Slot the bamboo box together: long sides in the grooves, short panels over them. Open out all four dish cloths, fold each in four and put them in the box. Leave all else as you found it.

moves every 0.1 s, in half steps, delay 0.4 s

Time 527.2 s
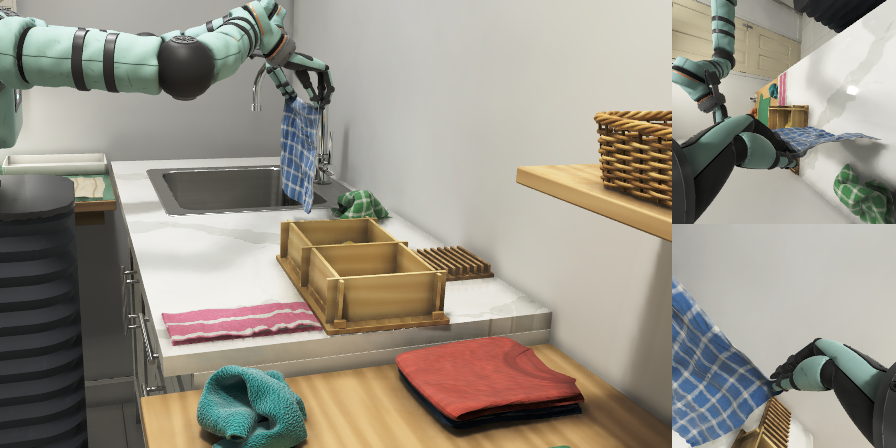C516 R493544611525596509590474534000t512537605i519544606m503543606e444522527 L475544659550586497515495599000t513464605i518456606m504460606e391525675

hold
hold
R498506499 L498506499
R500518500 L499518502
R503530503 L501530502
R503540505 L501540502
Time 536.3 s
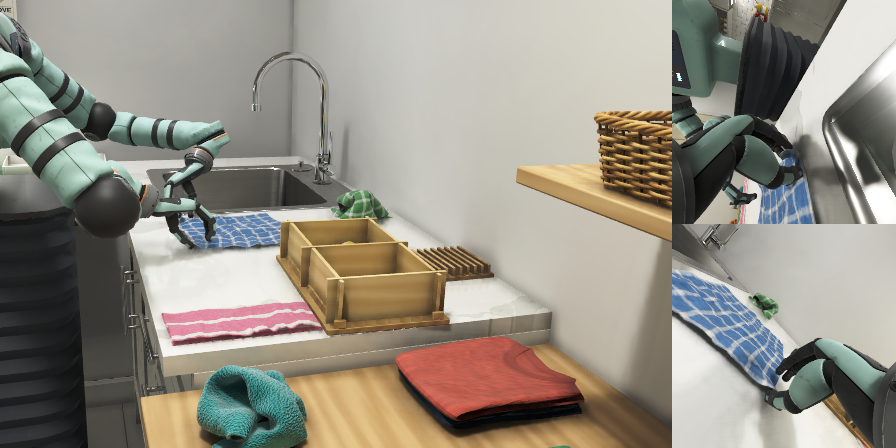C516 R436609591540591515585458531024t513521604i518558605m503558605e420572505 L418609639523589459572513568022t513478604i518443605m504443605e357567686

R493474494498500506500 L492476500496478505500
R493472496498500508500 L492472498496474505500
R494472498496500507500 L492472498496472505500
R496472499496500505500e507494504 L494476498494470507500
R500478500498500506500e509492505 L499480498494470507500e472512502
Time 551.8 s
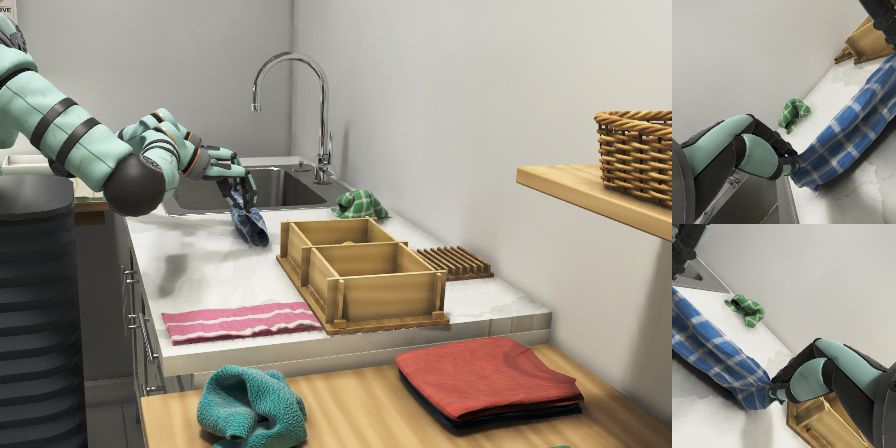C516 R457596600538592512588461526000t512528606i516541605m502542606e427567514 L444596644538592510411539477000t513469605i519457606m503457605e343587667

R471524492503500490500e481520494 L471524492503500490500
R473524492502500492500e483518495 L473522492503500490500
R477520493502500492500e486514498 L477518493502500492500
R481514492502500492500e488510499 L481516494502500494500
R485512494502500494500 L485514495502500494500
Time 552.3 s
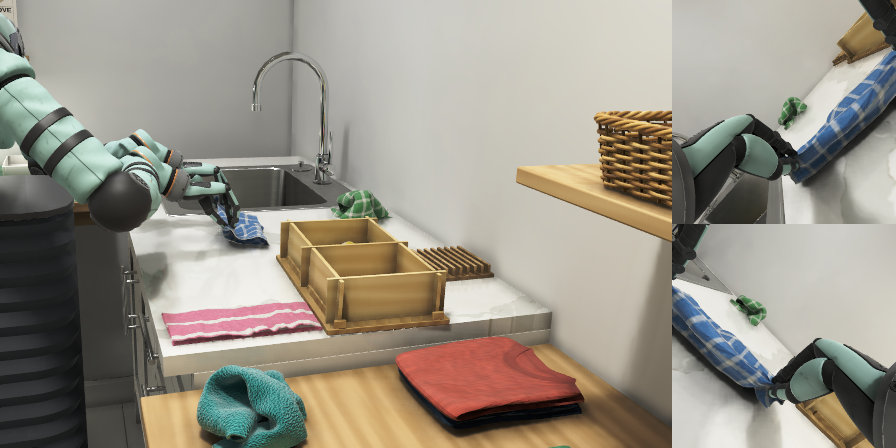C516 R449604598546588514584452525000t512529606i516541605m502542606e422573512 L437604642546588512415547478000t513469605i519457606m503457605e332590666

R487510496501500496500 L487510494502500494500
R488508497501500496500 L488506497501500496500
R493504496501500496500 L492504498501500496500
hold
R498500499
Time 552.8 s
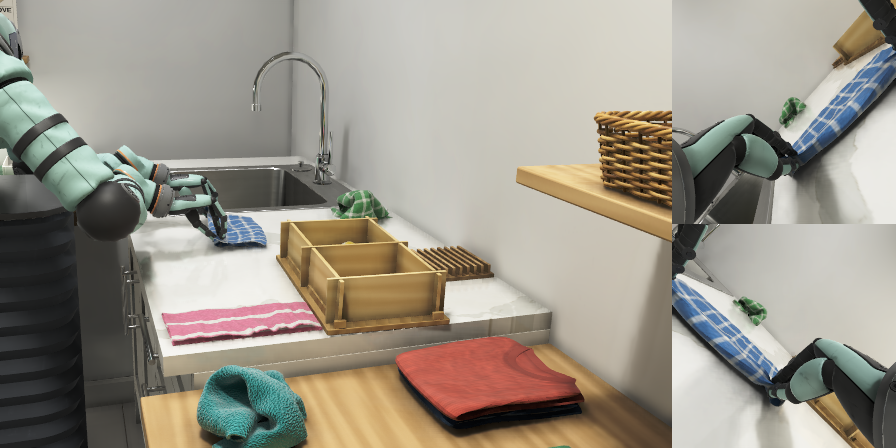C516 R445609597551585515581447524000t512529606i516541605m502542606e418576512 L432609641551585514418553479000t513469605i519457606m503457605e325591665

R498498499 L498498499
Rt502516495
hold
hold
Rt501510497i501496499m501500499 Lt500494498i499503499m500499500
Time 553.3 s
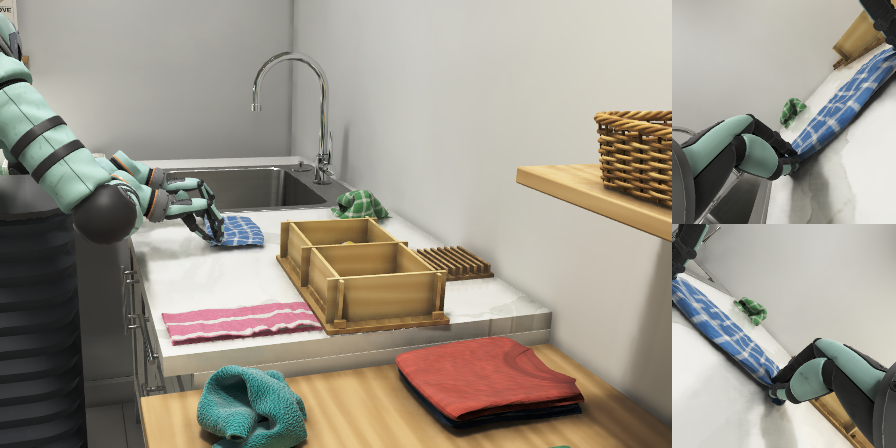C516 R444610597552584516580445524000t512529606i516541605m502542606e418576511 L432610641553584514419555479000t513469605i519457606m503457605e323591664

Rt501500498i502508500m501509499 Lt500503499i499493500m500491500
R498496499499500502500t501493499i502514501m501512500 L498496499499500502500t499510500i499487500m500487500
Rt500491499i501516500m501513499 Lt500511500i500483500m500488500
R498496499499500502500m500509500 L496496499499500502500t500508500i500490499
R496496499t500497500i500505500 L496496499499500502500i500496500m500497500
R497496497499500502500t500499500 L498496499499500502500
L498496499499500502500t500502500i500501500
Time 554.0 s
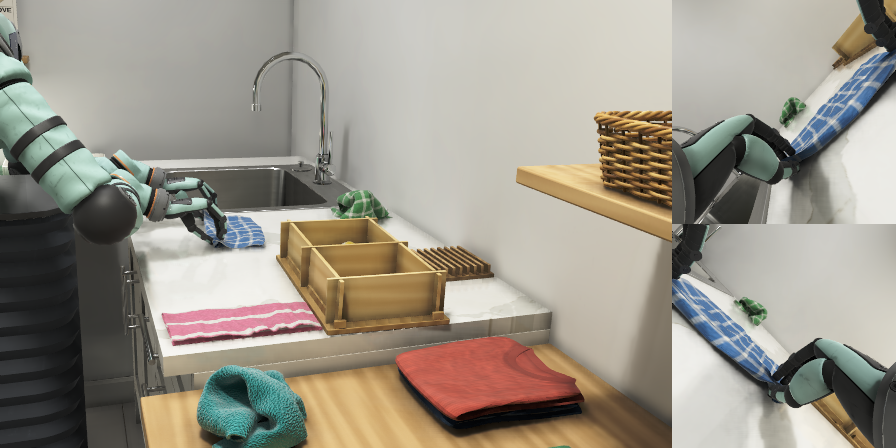C516 R444609597552584515581446524016t513524605i518553606m503553605e418576511 L431610641552584514418554479018t513476604i518446606m503445605e324591665

R498496499499500502500 Li500501500
L498496499499500502500
hold
hold
R496496499499500502500 L497494497499500502500
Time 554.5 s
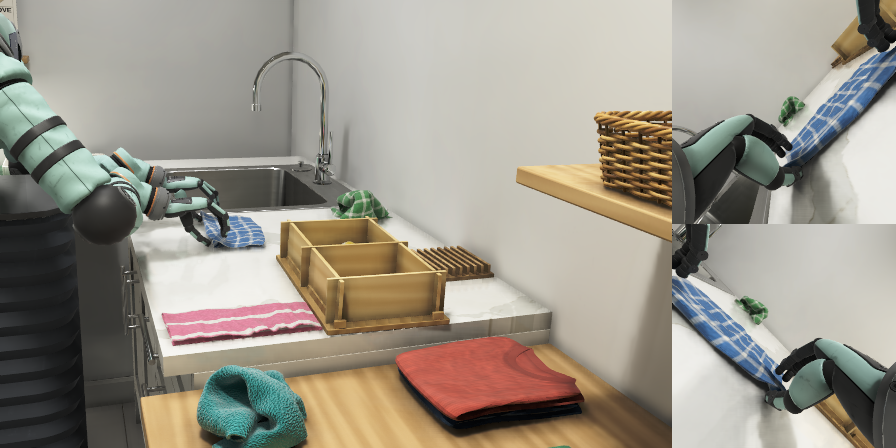C516 R444609596550585515582448524024t513521604i518558606m503558605e418576511 L431609641550585513417552478024t513479604i518442605m503442605e324591665

R494492498498500506500 L495492496499500504500
R492490498498500508500 L492490498498500506500
R491488495498500508500 L490488497499500510500
R491486495497500512500 L490488497499500512500
R492488498495502515500 L492486498496500513500
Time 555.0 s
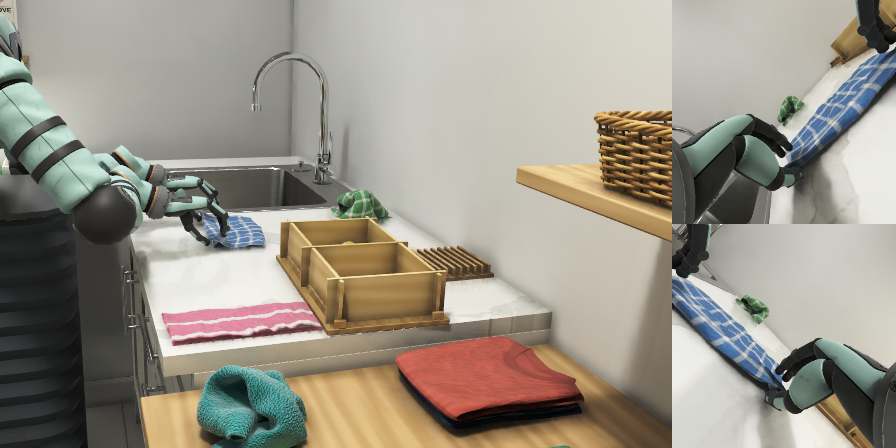C516 R443609596548587514583450525024t513521604i518558606m503558605e418576511 L430609641548587512416550478024t513479604i518443605m503442605e324591665

R492488498494500519500e505498506 L495486496494500519500e522498502
R494486498493500523500e509494505 L495486496493500525500
R496484499491500524500 L496484499492500527500
R496484499491500524500 L496484499492500527500
R496484499492500527500 L497484497493500525500
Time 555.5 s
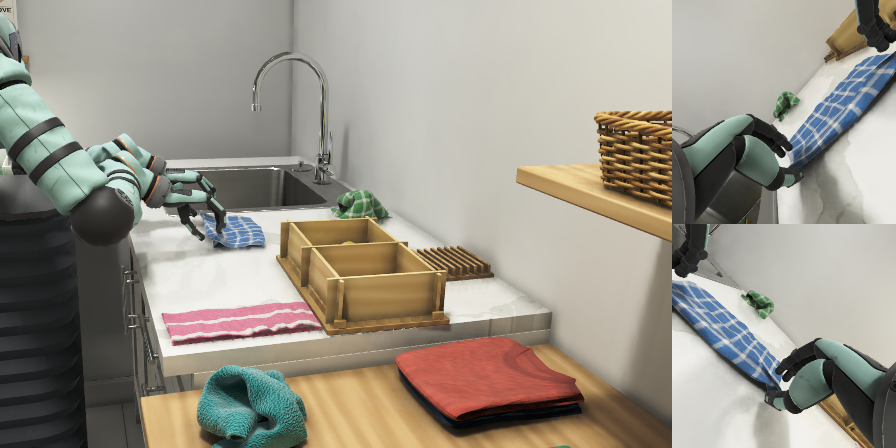C516 R441606596536593511589462526024t513521604i518558606m503558605e417576511 L428606640537593510410538477025t513480604i518443605m503442605e327591665

R497486497493500525500 L497486497495500526500
R496488499494500519500 L496488499496500522500
R496492499496500513500 L496492499495500515500
R498494499498500508500
R498496499
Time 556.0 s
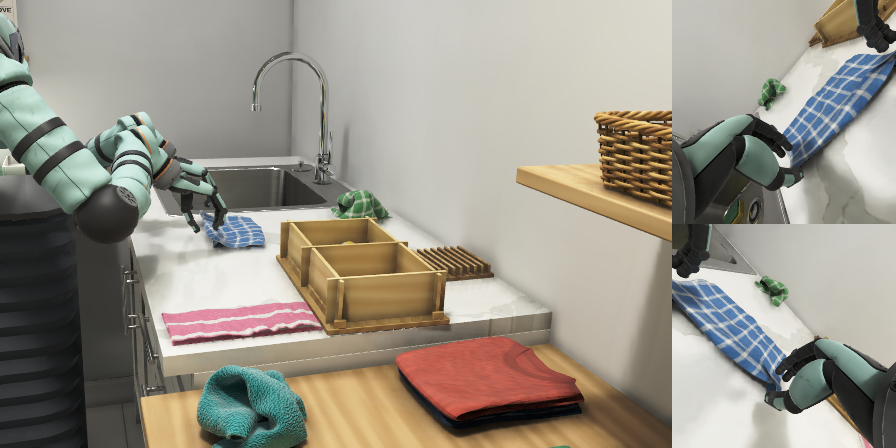C516 R439603595512599504595487528024t513521604i518558606m503558605e418577514 L427603640512599503404513475025t513480604i518443605m503442605e337592660

hold
hold
hold
hold
R501498498 L498496499
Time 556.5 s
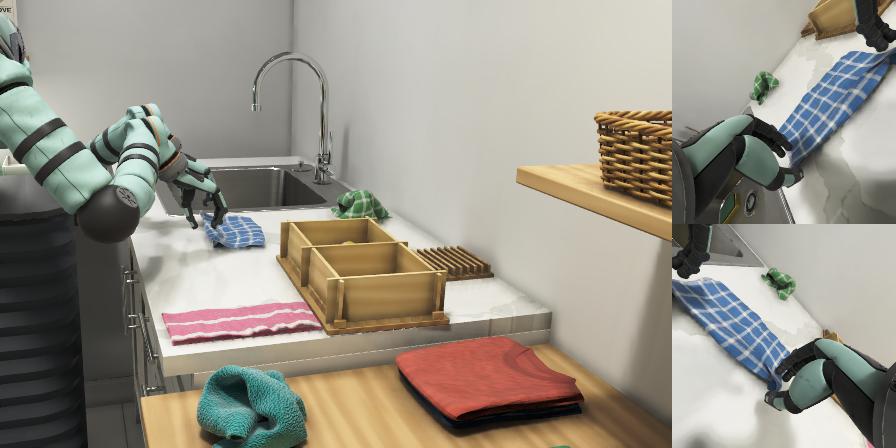C516 R439602595505600502596494528024t513521604i518558606m503558605e418577515 L426602640505600501403506475025t513480604i518443605m503442605e339592658

hold
hold
R498498499
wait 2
R500500500499500502500e506494500 L500502500499500502500
R502504501499500504500 L502506501498500506500
R506510502498500506500 L506508502498500508500
R508512500498500508500 L508512500498500508500
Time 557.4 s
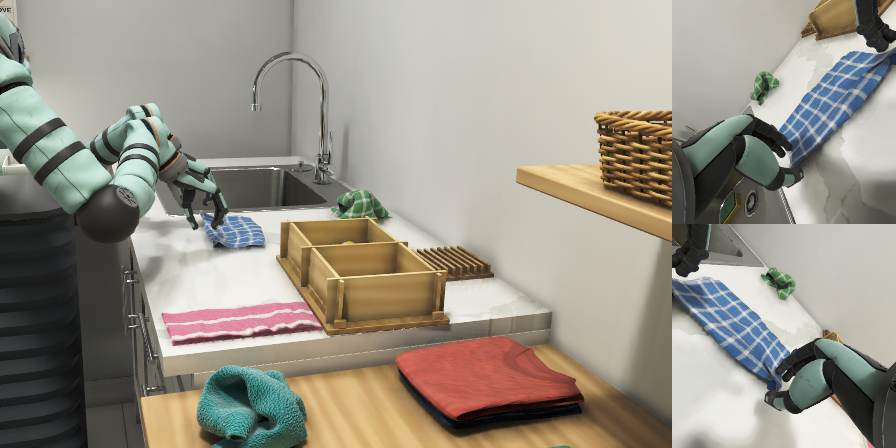C516 R439602595505600502596494528024t513521604i518558606m503558605e418577515 L426602640505600501403506475025t513480604i518443605m503442605e339592658

R508512500497500510500 L506514500498500508500
R506514502498500508500 L504514501498500508500
R500512500499500504500 L502512501
R496510499499500502500 L498508499499500502500
R496510499499500502500 L494508498
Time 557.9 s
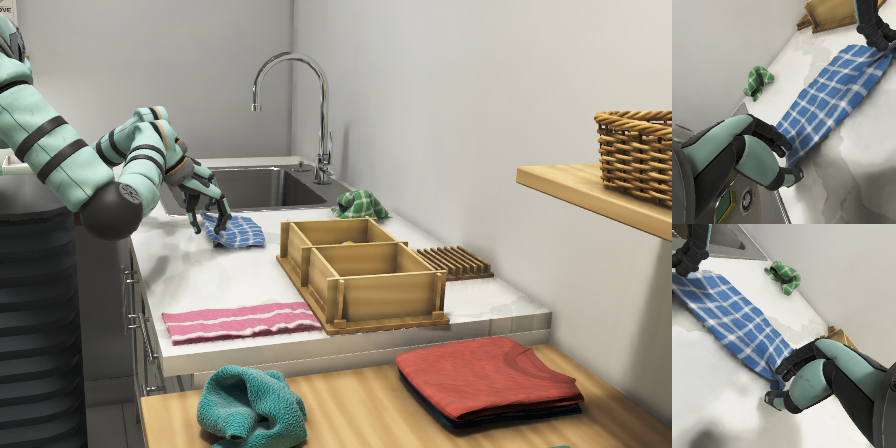C516 R441606595499600500596501528024t513521604i518558606m503558605e419576515 L428606640499600500403498475025t513480604i518443605m503442605e342592657

R496510499 L494510498
R496508499 L496510499
R496508499499500502500 L498510499501500502500
R496506499 L498506499
R498504499 L498502499
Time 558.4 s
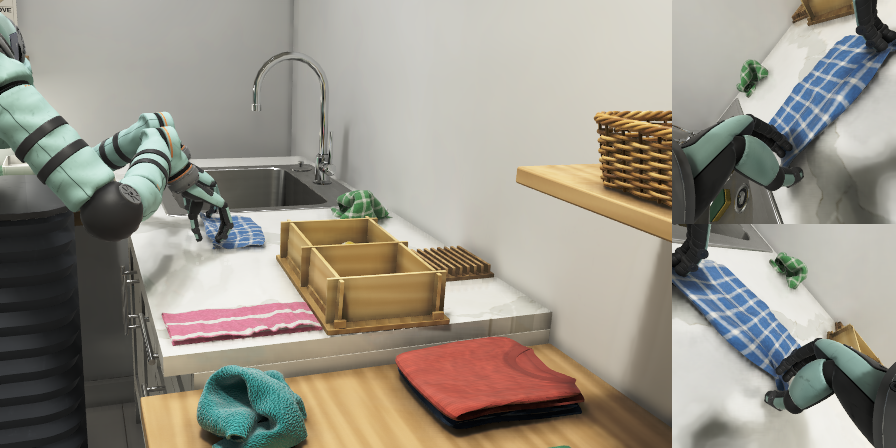C516 R441610596496600499596504528024t513521604i518558606m503558605e419576515 L428610640496600499403496475025t513480604i518443605m503442605e342592657

hold
hold
Ri500501500 Li500499500
hold
Lm501500501
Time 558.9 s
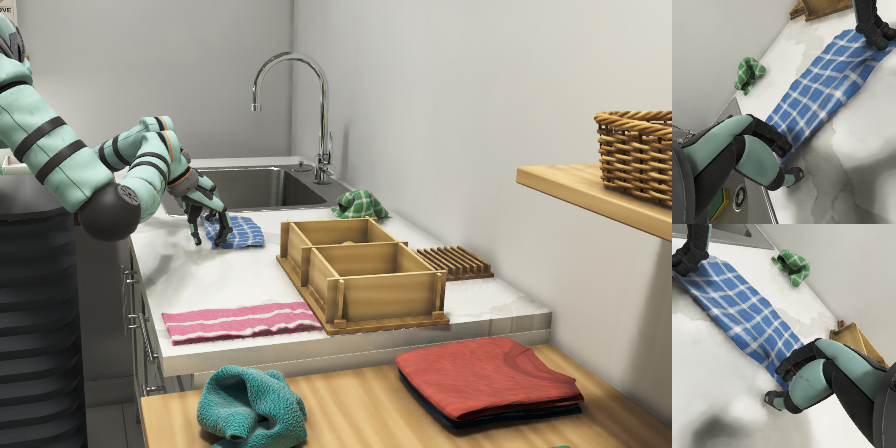C516 R440611595495600499596505528024t513521604i518557605m503557605e418576515 L428611640495600499403495475024t513480604i518443605m503442605e342592657

Ri500501500m501501501
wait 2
R496502499
R496500499500500500500m500502501 Lm500499501
R498496499 L498496499498500499500
R498492499501500498500 L498490499499500498500m499499501
R500486500501500496500 L500486500501500496500
R500480500501500496500m499500500 L500480500502500494500e502496507
R500478500502500494500 L498478499502500494500m500500499e502496507
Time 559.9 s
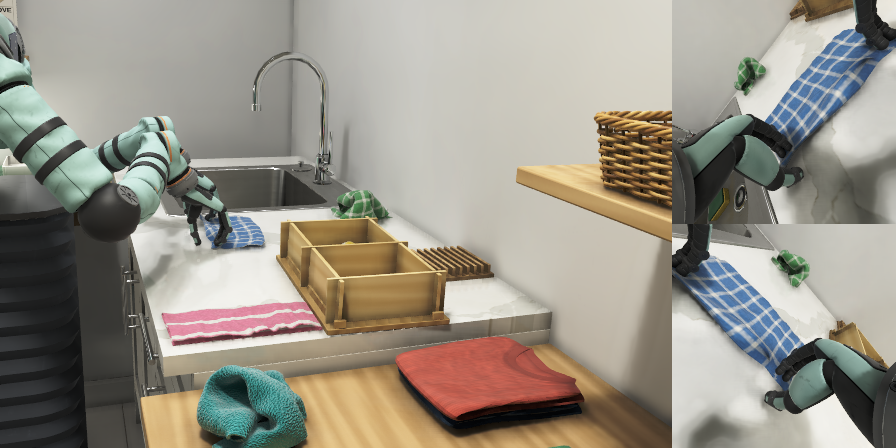C516 R440611595496600499596504528024t513521604i518558605m504558605e418576515 L428611640495600499403495475024t513480604i518442605m504443605e341592657

R500478500502500494500m500499500 L500478500501500496500e503498503
R502476499502500494500 L502476501501500496500
R504474501502500494500e510492503 L504474501502500494500
R504474501502500494500e510492503 L504474501502500494500
R504476501501500496500e505494504 L504476501502500494500
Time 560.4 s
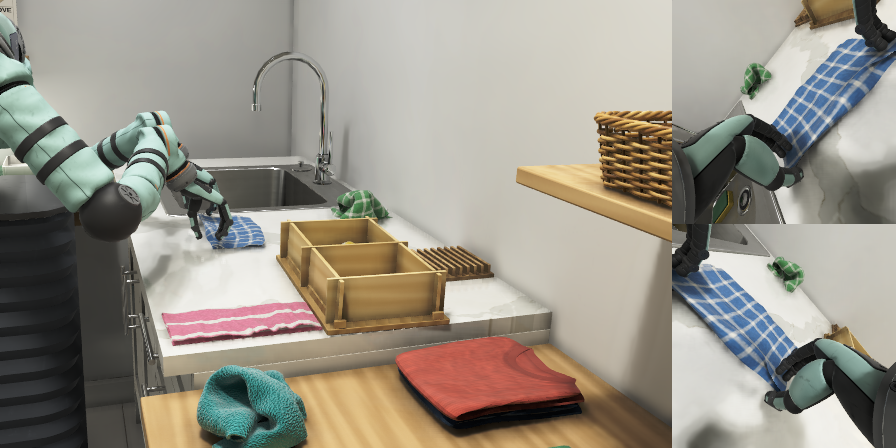C516 R441607596500600500596500528025t513521604i518558605m503558606e419576515 L428607640500600500403500475025t513480604i518442605m503442605e342591658

R502480501501500496500e503496503 L504480499
R500486500 L502486501501500498500
L498494499501500498500
L498496499
hold
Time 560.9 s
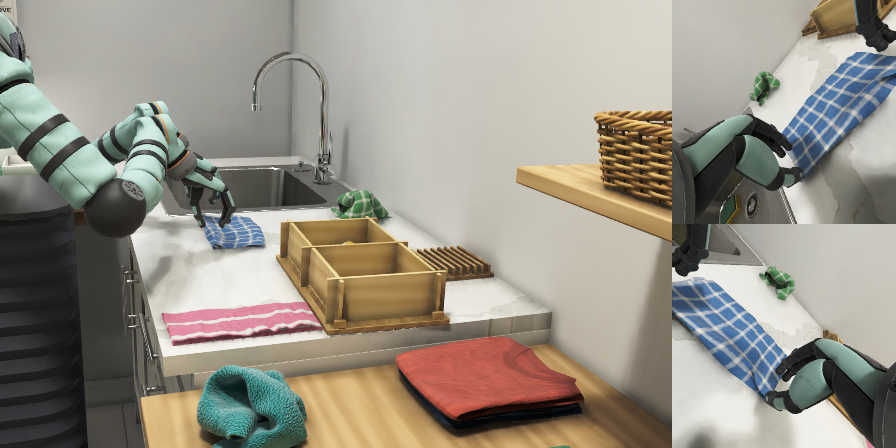C516 R443601596505600501596495528025t513521604i518558605m504558606e420575516 L430601640504600501403504475025t513480604i518442605m503442605e344591658

hold
R499496502500494500500t500495500i500505500m500506500 L496492505501502498500
R500494506500486500500t500490500i500510500m500510500 L495486511501506496500
R499494510500478500500 L493480517502510494500
R500494515499472502500 L491474522500512494500
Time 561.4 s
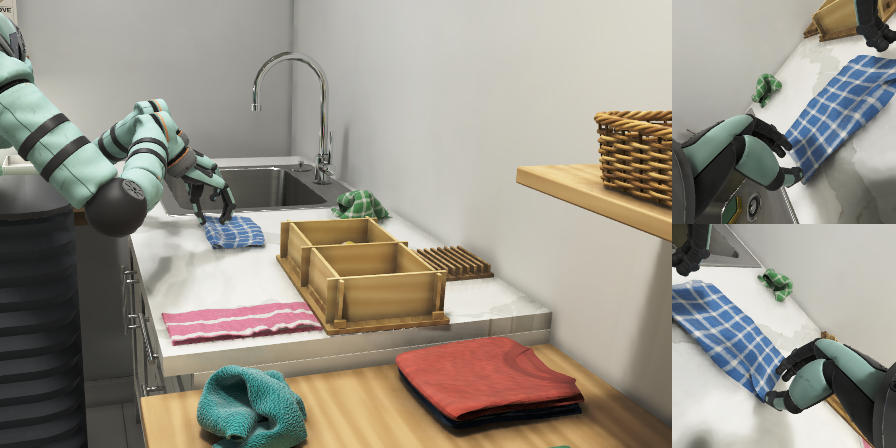C516 R443600596505600501596495528025t513521604i518558605m504558606e420575516 L430600641505600501403505475025t513480604i518442605m503442605e344591658

R502494515498470501500 L491472524500512494500
R502494513499470502500 L491472524502512494500
R500492513499468502500 L491472522502514492500
R500492515499468502500 L491472522500514492500
R502492515499470502500 L489472524500514494500
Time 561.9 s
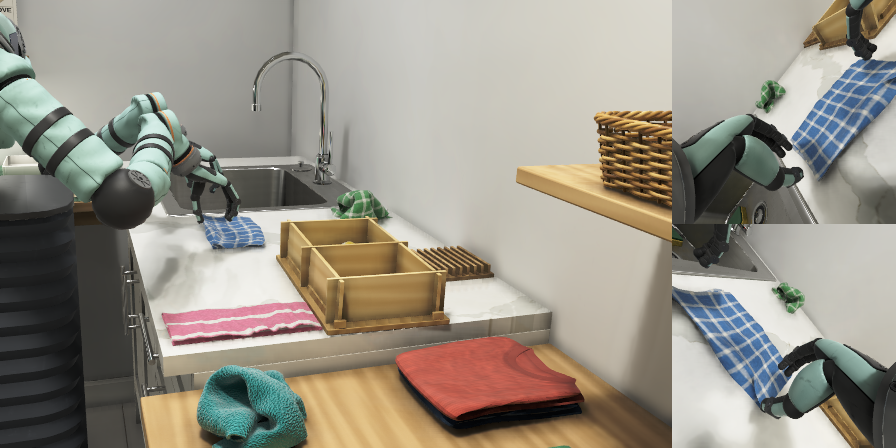C516 R443599599504600501588496548044t512511604i518568605m504568606e425569514 L429595646510599501402510484025t513480604i518442605m503442605e341589665

R500494515499470504500 L491472524500514494500
R500494513499470502500 L491472524500512492500
R502494513499470502500 L491476522500512494500
R500496515499470502500 L494482515501508496500
R500500515500470500500 L496488507501504496500
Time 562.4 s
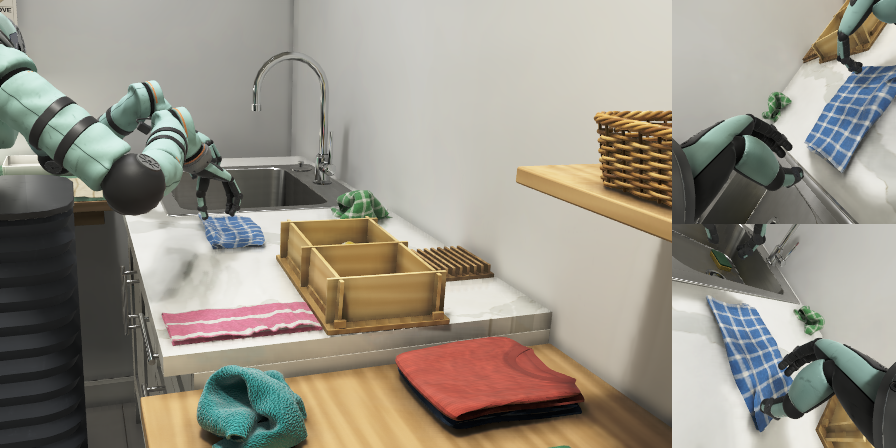C516 R444598604501600501569498572044t512511604i518568605m504568606e429563512 L427588653517599500401517498025t513480604i518442605m503442605e337585674

R500500515500470500500 L497494503501502498500
R500502515500470500500 L498496499
R498504514500470500500
R498502514500468500500
R500502515502468501500
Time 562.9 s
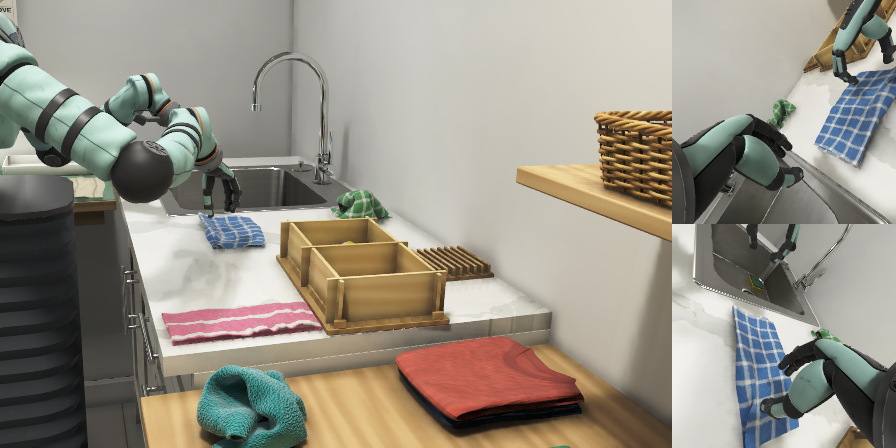C516 R445598608500600500546500589044t512511604i518568605m504568606e432559513 L426584657521598499402521504025t513480604i518442605m503442605e334582678

R500502515502470501500
R498504514500470500500
R497504516500470500500
R499502516501470498500
R500504515500470500500
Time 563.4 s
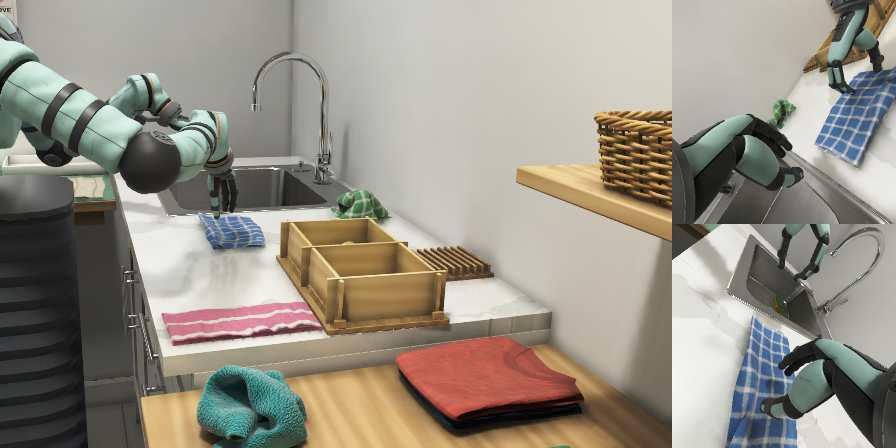C516 R445600612500600501517499598044t512511604i518568605m504568606e434556516 L426584657521598499402521504025t513480604i518442605m503442605e334582678

R498504514500468500500
R498502514500470500500
R499506512500476500500
R500512508502482499500
R499520502501490498500
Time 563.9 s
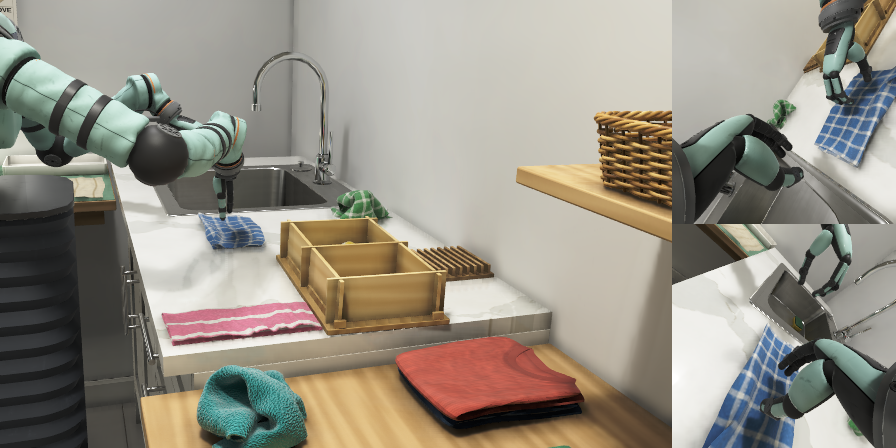C516 R445602617500600500488500599044t512511604i518568605m504568606e435555523 L426584657521598499402521504025t513480604i518442605m503442605e334582678

R499526498
R496524499500500500500
R499520498
R499514498
R498510499
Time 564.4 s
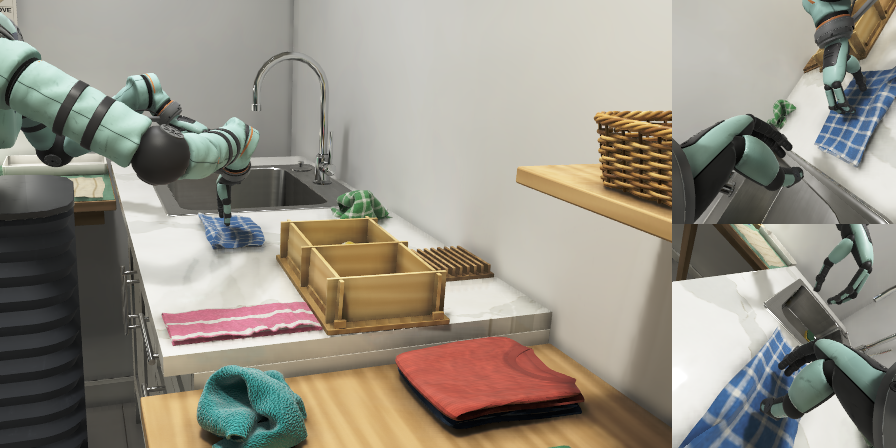C516 R445607619500600500473500596044t512511604i518568605m504568606e434557527 L426584657521598499402521504025t513480604i518442605m503442605e334583678

R498508499
R499504498
hold
hold
Rt500503500i500497500m500497500
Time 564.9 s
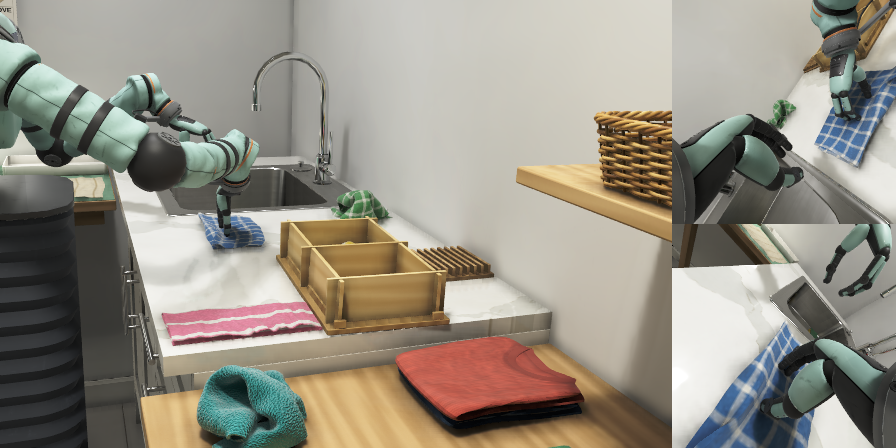C516 R445612619500600501474499596044t512511604i518568605m504567605e433559528 L426584657521598499402521504025t513480604i518442605m503442605e334582678

Rt500506500i500495500m500495500
Ri500495500m500495500
Ri500495500m500495500
Rt500504500i500495500m500495500
Rt500504500i500495500m500495500
Rt500504500i500495500m500495500
Rt500505500i500495500m500495500
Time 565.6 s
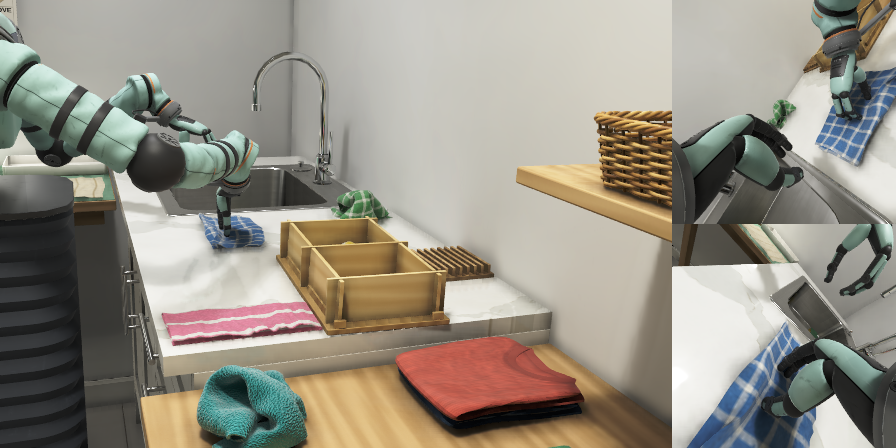C516 R445612619500600501474499596036t512515604i518563605m504563605e433559528 L426584657521598499402521504025t513480604i518442605m503442605e334582678

Rt500505500i500495500m500495500
Rt500505500i500495500m500495500
Rt500505500i500495500m500495500
Rt500506500i500495500m500495500
Rt501506500i500495500m500495500
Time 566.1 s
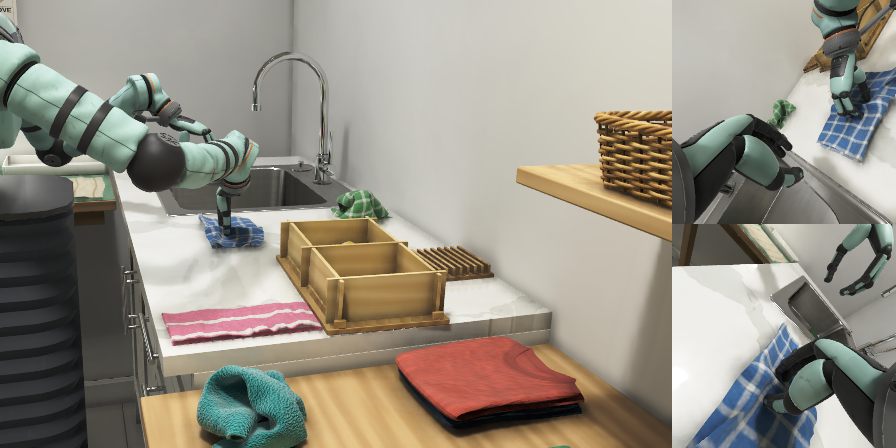C516 R445611619500600501474500596025t512519605i518556605m504556605e433559528 L426584657521598499402521504025t513480604i518442605m503442605e334582678

Rt501506500i500494500m500495500
Rt500507500i500494500m500495500
Rt500507499i500493499m500494499
Rt500508499i500492498m500494499
Rt500503499i500492498m500494500
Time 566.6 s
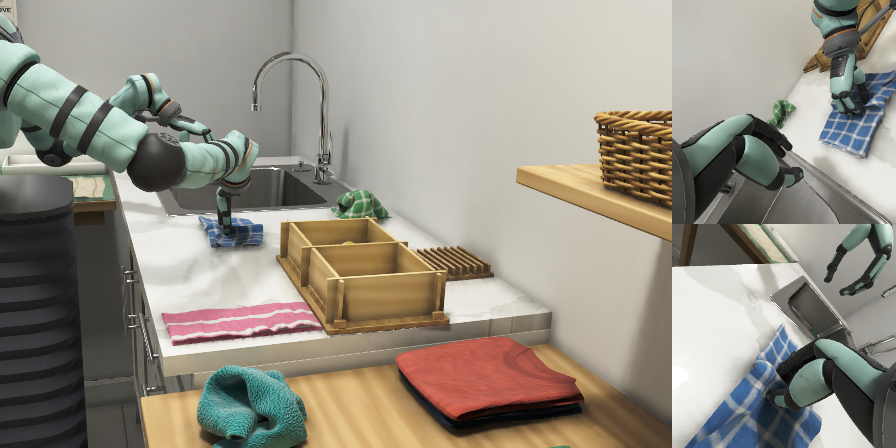C516 R445611619500600501474500596012t512524605i518549606m504549606e433559528 L426584657521598499402521504025t513480604i518442605m503442605e334582678

hold
Rt501507498i499499499m500499499
Rt501512497i499497498m500498498
Rt502517496i499494498m500497498
R499502498t502518495i499493497m500496498
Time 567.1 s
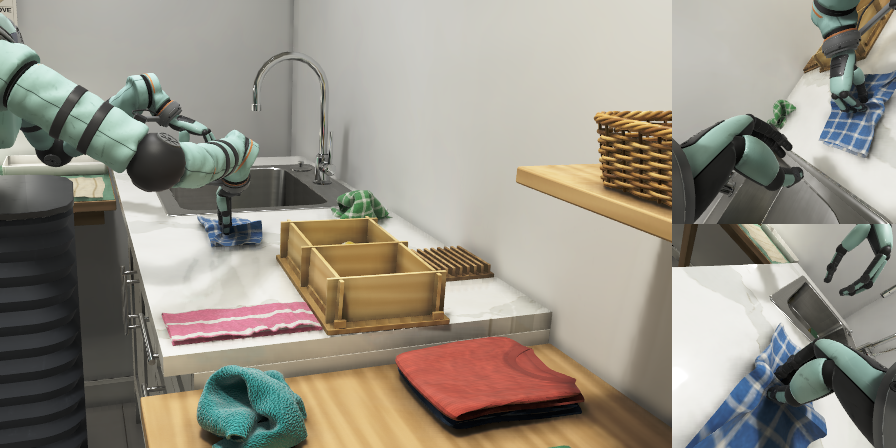C516 R445611619500600501474499596004t512526606i519542606m504542606e433559528 L426584657521598499402521504025t513480604i518442605m503442605e334582678

hold
Rm500495498
hold
hold
hold
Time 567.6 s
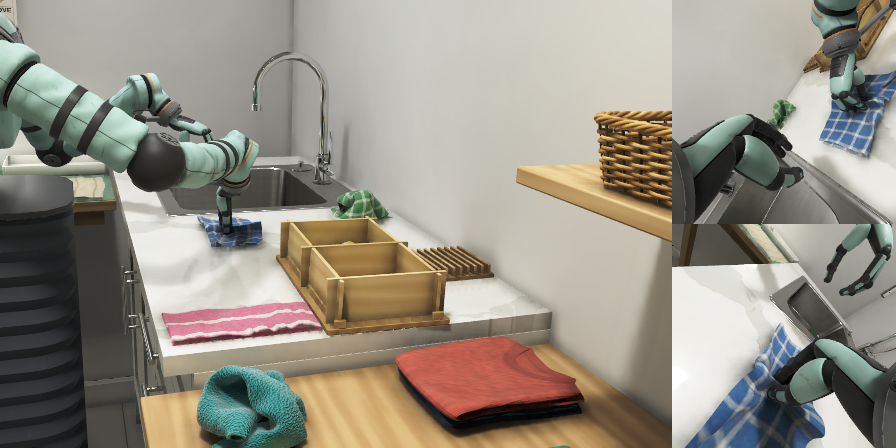C516 R445611619500600501474499596002t512528605i518541605m503542606e433559528 L426584656521598499402521504025t513480604i518442605m503442605e334582678

R499498498t502518494i499491496m501495497
R499494498t502519494
R498488499m501494497
R498482499
R499480498
R499478498
R499478498
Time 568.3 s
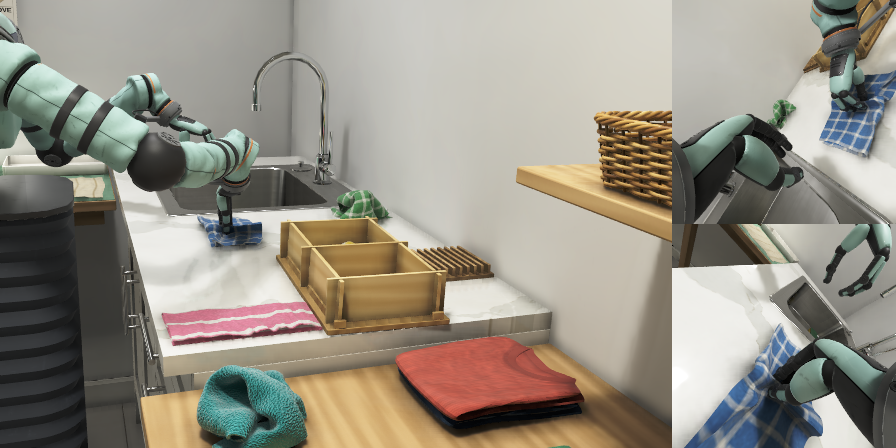C516 R445610619500600501474500596001t512529605i518542605m503543606e433559528 L426584657521598499402521504025t513480604i518442605m503442605e334583678

R499478498
R499474498
R498468499
R496466499
R499468498
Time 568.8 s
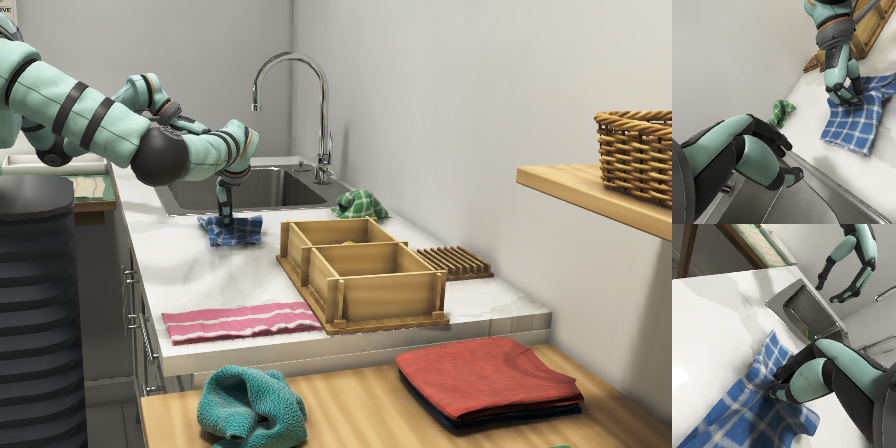C516 R445605619500600501474500597001t512529605i518542605m503543606e435556527 L426584657521598499402521504025t513480604i518442605m503442605e334582678

R499468498
R498466499
R498466499
R499466498
R499464496500502500500
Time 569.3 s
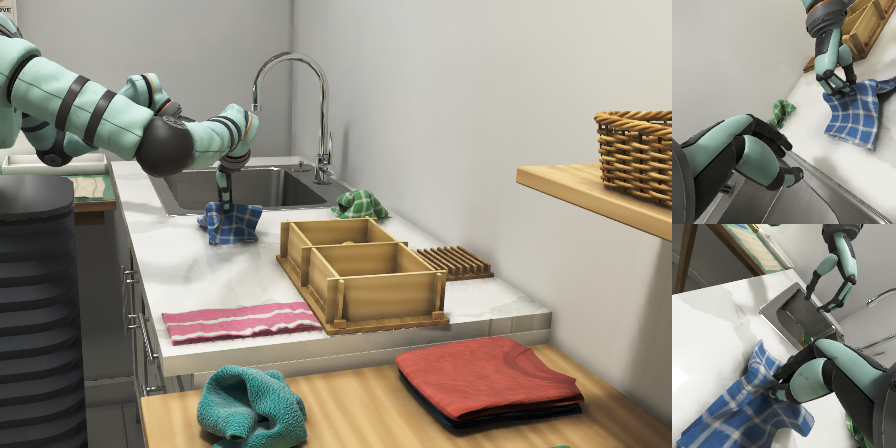C516 R445597619500600501474499597001t512529605i518542605m503543606e437552526 L426584657521598499402521504025t513480604i518442605m503442605e334582678

R499464496500504500500
R502462494500508500500
R505460491500512500500
R507460492500514500500
R507460492500514500500
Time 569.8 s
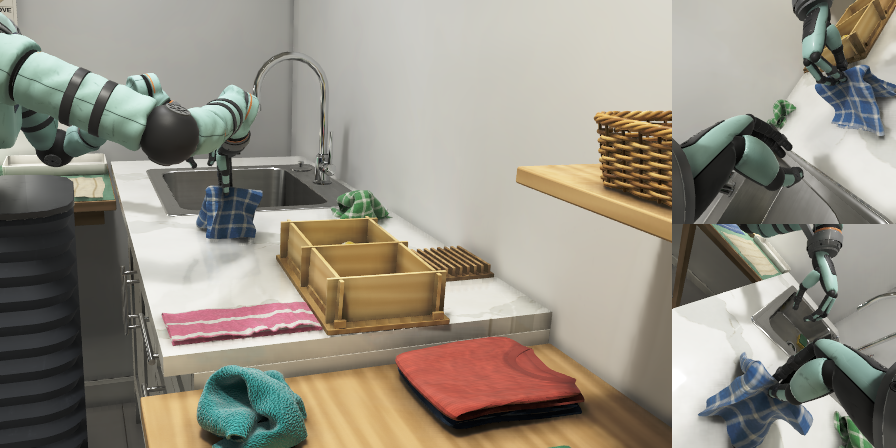C516 R445588619500600501475500597001t512529605i518542605m503543606e439547525 L426584657521598499402521504025t513480604i518442605m503442605e334582678

R505458489500514500500
R505460491499514502500
R504468493500510500500
R502476494500508500500
hold
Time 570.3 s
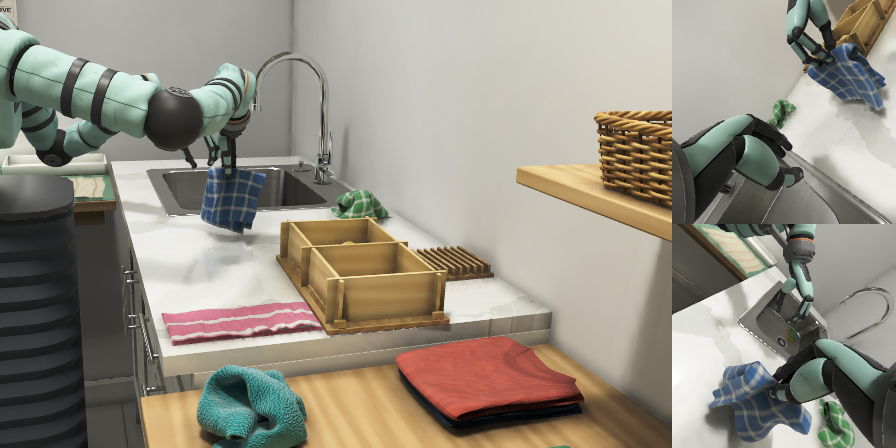C516 R447577617501600500488500599001t512529605i518542605m503543606e441540522 L426584657521598499402521504025t513480604i518442605m503442605e334583678

R499494498
hold
hold
hold
hold
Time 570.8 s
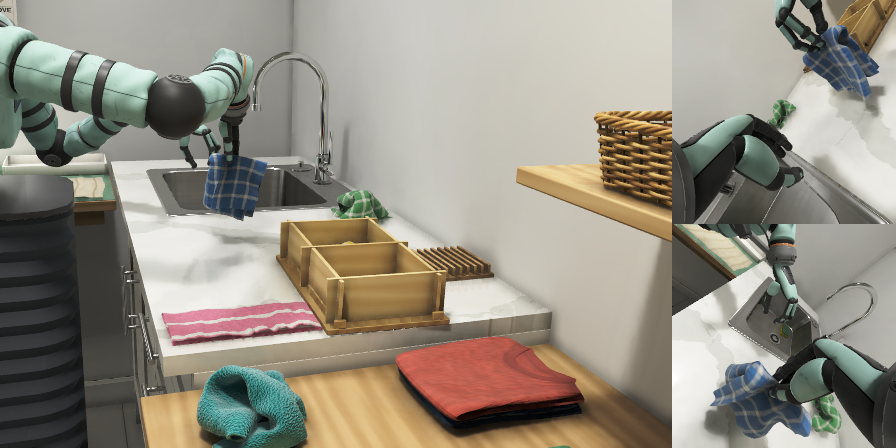C516 R448572616500600500494500600001t512529605i518542605m503543606e442537521 L426584657521598499402521504025t513480604i518442605m503442605e334583678

hold
hold
hold
hold
hold
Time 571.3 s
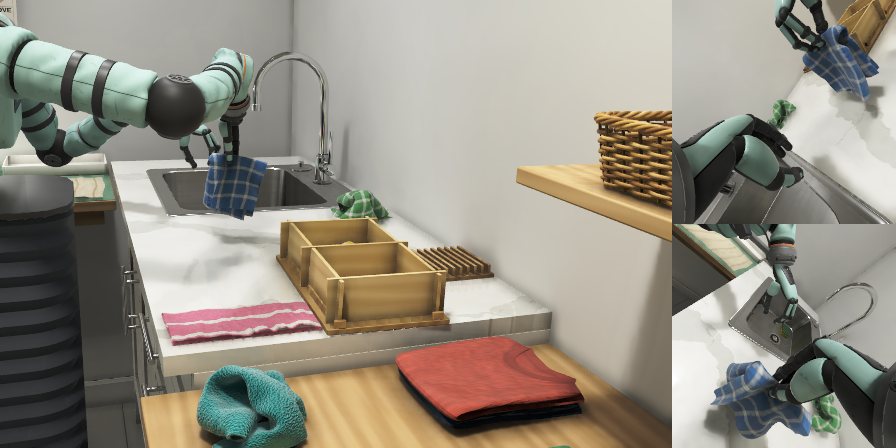C516 R448572616500600500494500600001t512529605i518542605m503543606e442537521 L426584657521598499402521504025t513480604i518442605m503442605e334582678

hold
hold
hold
hold
hold
